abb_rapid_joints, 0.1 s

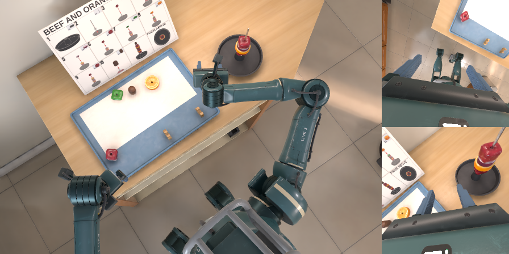R joints 118 65 -108 116 -124 95 91, 502 -400 978, 52 -53 -67, -71 -70 1, 54. L joints 156 20 -125 78 -32 101 -135, 399 120 1166, 0 0 -100, 0 -100 0, 110. Torso joints 261. Base. Camera 210 3 2153, 15 -17 -97, -73 -69 0
T_ROB_R: MoveAbsJ [118.5,65.2,-107.9,115.6,-123.7,94.9,90.5], vmax, fine, tool0;
T_ROB_R: g_MoveTo 54.5;
T_ROB_L: MoveAbsJ [155.6,19.6,-124.8,78.5,-31.7,100.6,-135.4], vmax, fine, tool0;
T_ROB_L: g_MoveTo 110.0;
Set_torso [260.6];
Set_base [0.0,0.0,0.0];

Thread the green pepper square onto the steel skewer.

T_ROB_R: MoveAbsJ [116.9,54.9,-109.6,110.0,-122.1,94.1,96.5], vmax, fine, tool0;
T_ROB_L: MoveAbsJ [155.5,19.6,-124.8,78.3,-31.6,100.8,-135.4], vmax, fine, tool0;
Set_torso [259.8];
Set_base [-0.2,0.0,0.0];
